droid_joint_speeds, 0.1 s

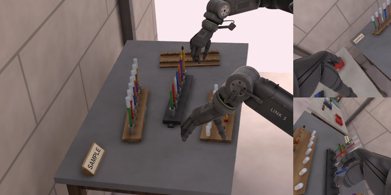R joints 51 68 -53 121 82 -57 -11, 461 -196 978, 9 2 -100, 54 84 7, 23, tips 12 22 104, 20 57 106, 5 57 105, -9 34 55, -18 33 50. L joints -66 73 94 125 88 -81 18, 363 437 1117, 0 0 -100, -100 0 0, 81, tips 13 10 103, 18 -89 104, 3 -90 105, -11 -90 102, -24 -88 86. Torso joints 726. Base. Camera 217 1435 1929, 23 -80 -56, -97 -22 -9

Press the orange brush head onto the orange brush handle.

[-0.29, -0.15, -0.25, 0.55, -0.98, -0.12, 1.01, 0.71, 0.000, 0.000, 0.000, 0.000, 0.000, 0.000, 0.000, 0.000, 0.000, 0.000, 0.000, 0.000, 0.000, 0.000, 0.000, 0.00, 0.00, 0.00, 0.00, 0.00, 0.00, 0.00, 0.00, 0.000, 0.000, 0.000, 0.000, 0.000, 0.000, 0.000, 0.000, 0.000, 0.000, 0.000, 0.000, 0.000, 0.000, 0.000, 0.000, 0.000, 0.000, 0.00]
